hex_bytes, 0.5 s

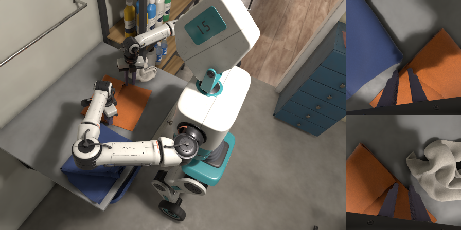R -118 1008 863, -5 100 -2, 93 6 35, 26. L -197 1008 610, -3 100 4, -57 -5 82, 24. Base. Camera 1201, 10 83 55, 99 -12 0

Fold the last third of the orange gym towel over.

7FB85579676F7F5803C538007AB78D8AA7F9801C6D800800800
